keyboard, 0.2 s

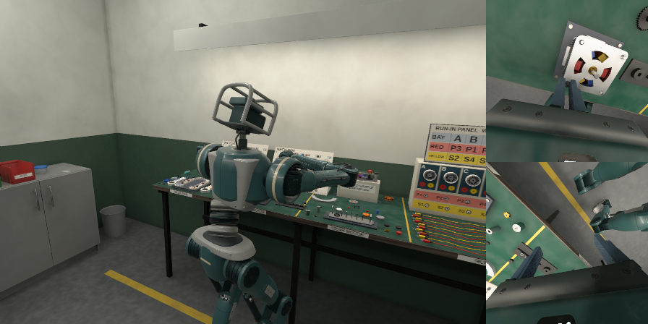R 227 485 1282, 2 100 1, -84 2 -55, 100. L 66 529 1513, 1 100 1, 92 -1 -40, 9. Base. Camera 611, 0 23 97, 100 -2 0

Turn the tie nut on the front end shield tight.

L> i1 e23 x9
